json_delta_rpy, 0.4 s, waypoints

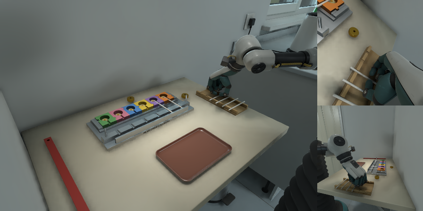R 329 -431 18, -13 14 -98, 69 -70 -19, 3, tips 18 33 107, 18 60 108, 6 43 74, -9 40 65, -21 39 59. Base. Camera 508 326 425, 8 -84 -53, -99 -10 2

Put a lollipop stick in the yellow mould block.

{"arm": {"position": {"x": 1.3, "y": -0.1, "z": -8.2}, "grip": 0.00, "thumb": {"thumb_x": -0.4, "thumb_y": 0.9, "thumb_z": 0.0}, "index": {"index_x": 1.0, "index_y": -7.0, "index_z": 0.0}, "middle": {"middle_x": 0.0, "middle_y": 0.1, "middle_z": 0.2}, "ring": {"ring_x": 0.0, "ring_y": 0.0, "ring_z": -0.3}, "little": {"little_x": 0.1, "little_y": 0.1, "little_z": 0.0}}, "base": {"forward": 0.1, "left": 0.0, "turn_left": 0.0}}
